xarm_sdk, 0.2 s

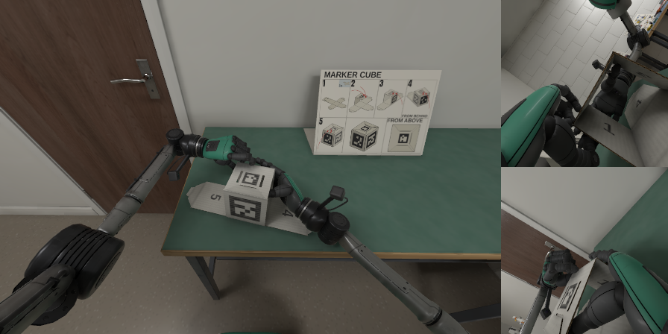R 491 -10 894, 10 99 10, 99 -10 -3, 96, tips 19 -13 123, 23 124 115, 4 139 114, -16 134 108, -33 122 87. L 543 4 893, 3 -80 -60, 44 55 -71, 27, tips 17 -18 106, 16 -76 108, 6 -44 75, -10 -40 67, -21 -39 60. Base. Head 0 34. Camera 162 0 1258, 72 0 -69, 0 -100 0
right.set_servo_cartesian([491.2, -9.6, 894.5, -18.3, -83.8, -77.3])
right.set_gripper_position(850)
right.move_thumb(19.2, -13.0, 122.9)
right.move_index(23.4, 123.8, 115.2)
right.move_middle(4.1, 139.5, 113.7)
right.move_ring(-15.9, 134.1, 108.2)
right.move_little(-33.2, 121.9, 87.3)
left.set_servo_cartesian([542.7, 4.3, 893.1, -130.5, 21.6, 164.8])
left.set_gripper_position(242)
left.move_thumb(16.5, -17.6, 106.3)
left.move_index(16.1, -76.3, 107.7)
left.move_middle(6.2, -43.7, 74.7)
left.move_ring(-9.9, -40.0, 66.5)
left.move_little(-21.3, -39.4, 59.6)
base.move(0.0, 0.0, 0.0)
head.move(0.1, 33.9)

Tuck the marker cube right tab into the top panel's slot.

right.set_servo_cartesian([491.4, -8.6, 894.8, -19.1, -83.7, -76.5])
right.move_thumb(21.2, -12.0, 122.9)
right.move_index(23.5, 123.8, 115.2)
right.move_middle(4.1, 140.0, 114.4)
right.move_ring(-16.0, 134.2, 108.1)
right.move_little(-33.8, 123.3, 84.7)
left.set_servo_cartesian([541.9, 3.4, 894.7, -131.0, 21.6, 164.7])
left.set_gripper_position(223)
left.move_thumb(16.5, -17.5, 106.1)
left.move_index(17.0, -71.5, 107.4)
left.move_middle(5.4, -43.7, 74.2)
left.move_ring(-9.8, -40.6, 66.1)
left.move_little(-22.0, -38.6, 60.2)
head.move(0.2, 33.9)
